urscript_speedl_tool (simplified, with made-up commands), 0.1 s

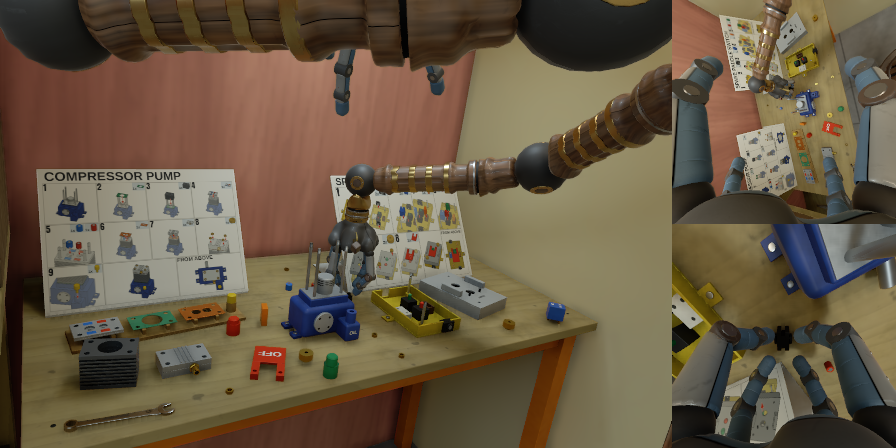R 93 547 1252, 0 100 0, -70 0 71, 43, tips 0 -31 178, 32 0 179, 0 32 179, -32 0 179. L 74 -5 916, 23 78 58, 82 16 -55, 195, tips 0 110 179, 110 0 179, 0 -110 179, -110 0 179. Camera 601, 3 29 96, 99 -11 0

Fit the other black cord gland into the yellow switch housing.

right: speedl(in_tool([-0.001, -0.003, 0.057, 0.01, 0.00, -0.04]), a=5)
right: rq_move(200)
right: set_thumb([0.000, 0.011, 0.000])
right: set_index([0.000, 0.000, 0.000])
right: set_middle([0.000, 0.000, 0.000])
right: set_ring([0.014, 0.000, 0.000])
left: speedl(in_tool([0.000, 0.000, 0.000, 0.00, 0.00, 0.00]), a=5)
left: rq_move(0)
left: set_thumb([0.000, 0.000, 0.000])
left: set_index([0.000, 0.000, 0.000])
left: set_middle([0.000, 0.000, 0.000])
left: set_ring([0.000, 0.000, 0.000])
